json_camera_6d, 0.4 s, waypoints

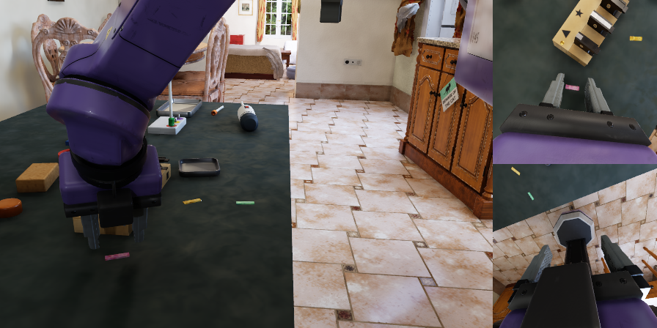R 140 -246 703, -2 94 34, 23 -32 92, 94. L -156 80 513, -18 65 73, 94 -10 32, 40. Camera 284, 2 -94 -34
{"right": {"position": [0.140, -0.246, 0.703], "rotation": [-0.973, -0.096, 0.209, 0.229, -0.323, 0.918], "gripper": 0.094}, "left": {"position": [-0.156, 0.080, 0.513], "rotation": [-0.283, -0.750, 0.598, 0.942, -0.099, 0.322], "gripper": 0.040}}

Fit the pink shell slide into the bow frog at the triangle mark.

{"right": {"position": [0.140, -0.245, 0.703], "rotation": [-0.973, -0.096, 0.209, 0.229, -0.323, 0.918], "gripper": 0.094}, "left": {"position": [-0.157, 0.095, 0.518], "rotation": [-0.282, -0.750, 0.598, 0.942, -0.098, 0.321], "gripper": 0.034}}
